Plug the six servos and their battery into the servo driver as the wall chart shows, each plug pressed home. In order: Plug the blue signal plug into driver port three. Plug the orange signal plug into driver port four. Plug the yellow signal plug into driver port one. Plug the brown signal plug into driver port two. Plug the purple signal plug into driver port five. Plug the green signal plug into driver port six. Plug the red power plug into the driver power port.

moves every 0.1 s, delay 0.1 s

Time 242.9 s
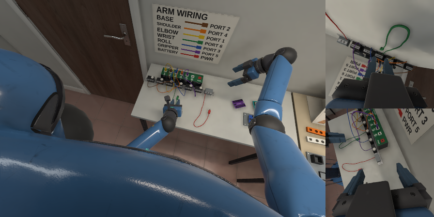C564 R591659379451584524543500590094e586618294 L519693361525551582404505526023e444651262

L500501500503504505500
hold
hold
L501501503
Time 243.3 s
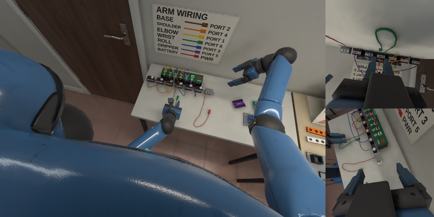C564 R591659379451584524543500590094e586618294 L519693361526550583405500530023e443651262

L503503508500500500500
L506508518
L508513526500501500500
L508515526
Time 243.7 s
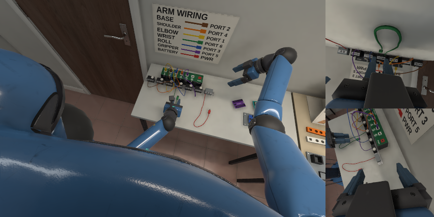C564 R591658379451584524543500590094e586618294 L522697369527550583405500531023e449652266

L506514521
L503509511
L501504503
L500501500
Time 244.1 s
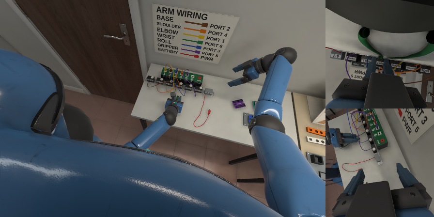C564 R591659379451584524543500590094e585618294 L523701375527550582405500531023e454653270

hold
hold
hold
L500500500500500500477
hold
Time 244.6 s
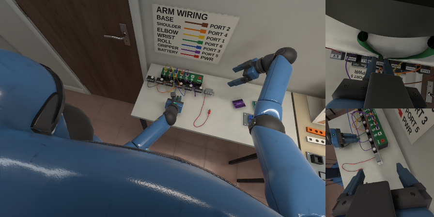C564 R591659379451584524543500590094e585618294 L523701375527550582405500531023e454653270

L500500499
hold
hold
hold
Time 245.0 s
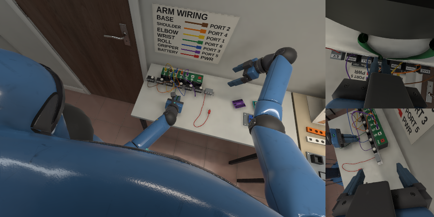C564 R591659379451584524543500590094e585618294 L523702374527550582405500531012e454653270

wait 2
L500495500499499498500
L500489500496496494500
L501477500490487482500
L504467500484478471500
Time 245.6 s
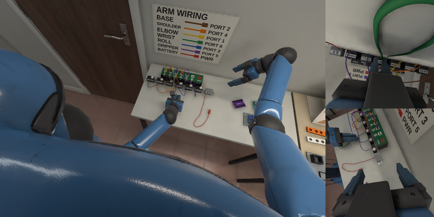C564 R591659379451584524543500590094e586618294 L524694374526554580404522516012e453653270

L511462503481473465500
L518462508479469462500
L525466517479466462500
L530473524479465464500
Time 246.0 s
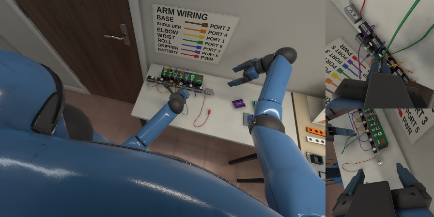C564 R591658379451584524543500590094e586618294 L531680378523563575430564468012e462652279

L530484529480464464500
L528494533480462465500
L523498534481461466500
L518499533482460467500
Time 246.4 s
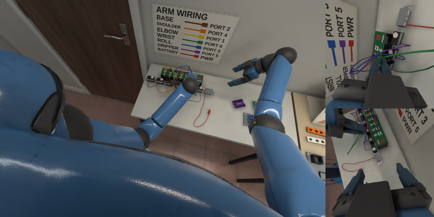C564 R591659379451584524544500590094e585618294 L544676394518574565510564424012e478646296

L511501529482459469500
L507502523482458470500
L504506514483456471500
L502511507484456473500
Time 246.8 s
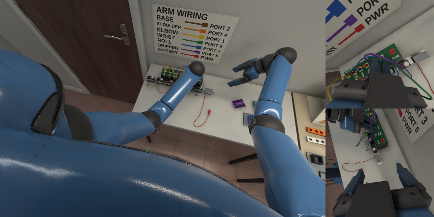C564 R591659379451584524543500590094e585618294 L547679403514583554578524443012e487638309

L500513502487462478500
L499512500490470484500
L499508499494483491500
L500504500498494497500
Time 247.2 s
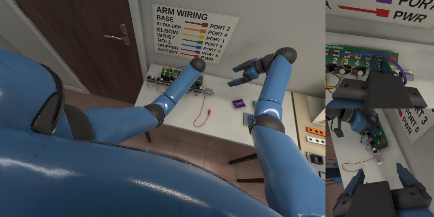C564 R591659379451584524543500590094e585618294 L547683403513587548597500474012e489635313

hold
hold
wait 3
L500501499
L499504499
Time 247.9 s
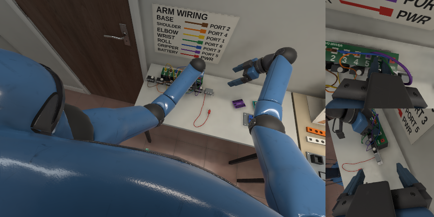C564 R591659379451584524543500590094e585618294 L547684404512587548597500474012e489635313

L499505500
L500505500
L500505500
L500506499
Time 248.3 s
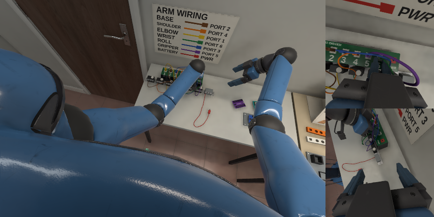C564 R591659379451584524543500590094e585618294 L547686404512587548597500474012e489635313

L500506500
L500508500
L499510500499500500500
L500510500
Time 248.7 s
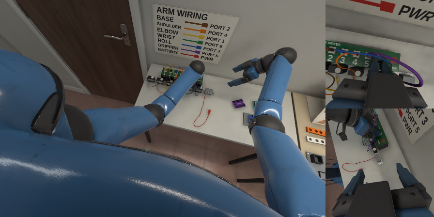C563 R591658380451584524543500590094e586618295 L547687404513586549597500474012e489636314

hold
L500507499
hold
hold
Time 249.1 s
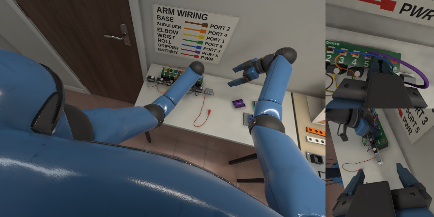C563 R591658380451584524543500590094e586618295 L547688404513586550597500475012e489636313

L500503500
L500501500498500500514
L500500499498500500511
hold
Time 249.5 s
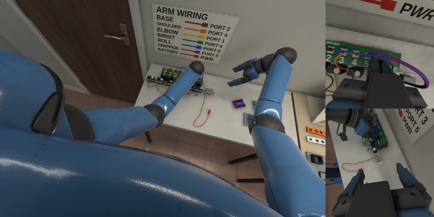C564 R591659379451584524543500590094e585618294 L547687403513586549597500475012e489635313

hold
L500500499500500500500
hold
hold
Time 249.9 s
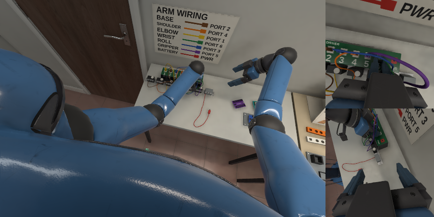C564 R591659379451584524543500590094e586618294 L547688404513586549597500475013e489635313

hold
hold
hold
hold
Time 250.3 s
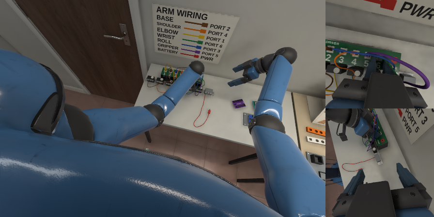C564 R591659379451584524543500590094e585618294 L547688403513587548597500475023e489635313

L499495497
L497489491
L494478476
L490470461501502501500
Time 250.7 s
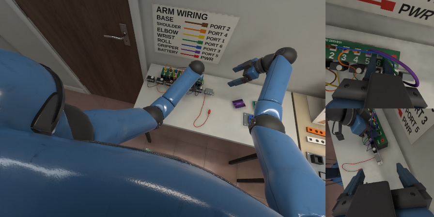C564 R591659379451584523543500590094e585618294 L546682398513587548597500475023e486639308

L486472448503510505500
L483479439506520511500
L483489438511532518500
L485497441515541524500
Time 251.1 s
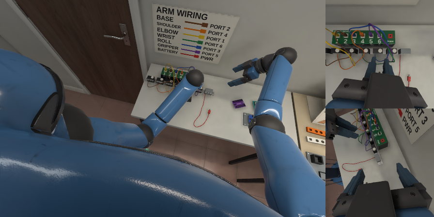C564 R591658379451584524543500590094e586618294 L538673370515583554578523442023e475648291

L488501444517544528500
L493501448517544530500
L504502460518544531500
L515504473519543532500
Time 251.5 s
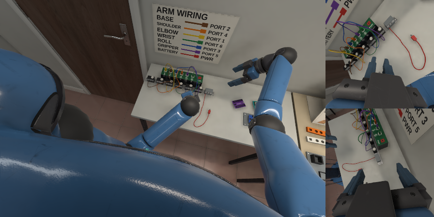C564 R591658379451584524543500590094e586618294 L537673352519575563519560422023e461652275

L527510482519541533500
L536516488519539534500
L539523490520538535500
L539529489521537536500
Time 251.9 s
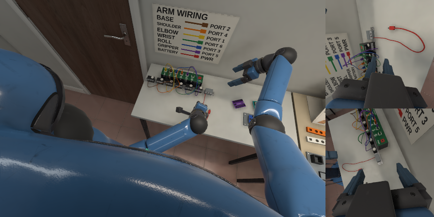C564 R591659379451584524543500590094e585618294 L551680345522566572443569455023e464652275

L537531489521535537500
L532530491521533537500
L524525493521531537500
L516519495520528534500
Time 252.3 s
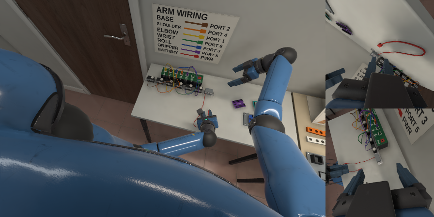C564 R591659379451584524543500590094e585618294 L566694341527553580404520519023e473651276

L509511497514519524500
L503505499507510513500
L500501500503504505500
hold
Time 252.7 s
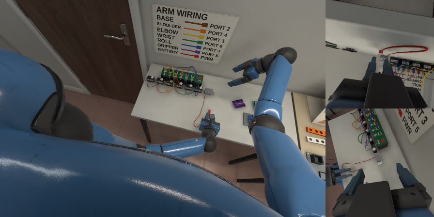C564 R591659379451584524543500590094e585618294 L568696341529550582406500533023e474650276

hold
hold
L501501502
L502502506
L504505513
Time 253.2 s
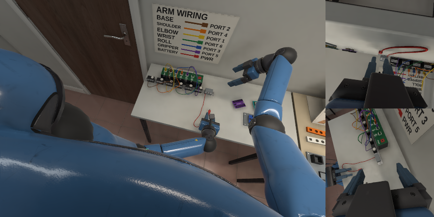C564 R591659379451584524543500590094e585618294 L568696342529550582406500533023e475650276

L506509518
L506510518
L505509515
L503507508
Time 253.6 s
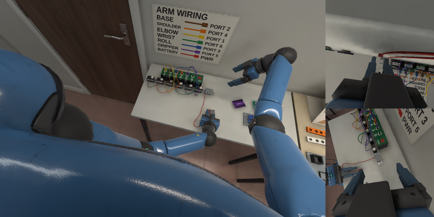C564 R591659379451584524543500590094e585618294 L570701350529550582406500533023e480649279

L501503502500501500500
hold
hold
L500500500
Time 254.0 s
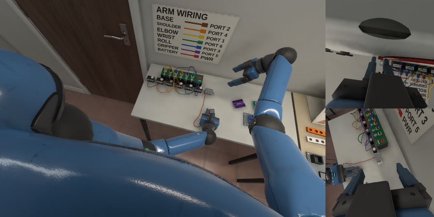C564 R591659379451584524543500590094e586618294 L571702350529550582406500534023e481649280

hold
L500500500500500500477
hold
hold
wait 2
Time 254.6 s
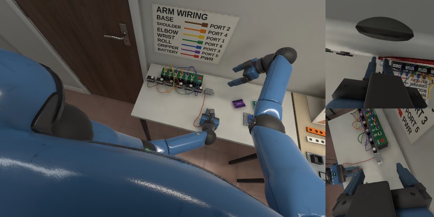C564 R591659379451584524543500590094e585618294 L571702350529550582406500534013e481649280

hold
hold
hold
L500495500499498498500
L500488500496495494500
